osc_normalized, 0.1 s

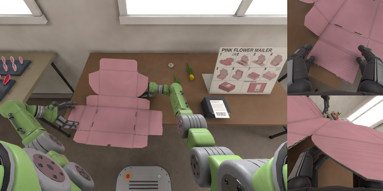R 610 53 819, 15 98 -12, 58 1 82, 21, tips 18 -18 147, 18 18 147, -18 18 146, -18 -18 147. L 437 413 788, 25 -65 -71, -93 -36 -1, 120, tips 18 68 146, 18 -68 146, -18 -66 147, -18 70 146. Base. Head 0 55. Camera 102 -3 1465, 57 0 -82, 0 -100 0

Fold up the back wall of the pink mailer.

[0.000, 0.000, 0.000, 0.000, 0.000, 0.000, 0.67, 0.000, 0.000, 0.000, 0.000, 0.000, 0.000, 0.000, 0.000, 0.000, 0.000, 0.000, 0.000, 0.000, 0.000, 0.000, 0.000, 0.000, 0.000, -0.90, 0.000, 0.000, 0.000, 0.000, 0.000, 0.000, 0.000, -0.007, 0.003, 0.000, -0.008, 0.005, 0.000, 0.000, 0.000, 0.000, 0.000]
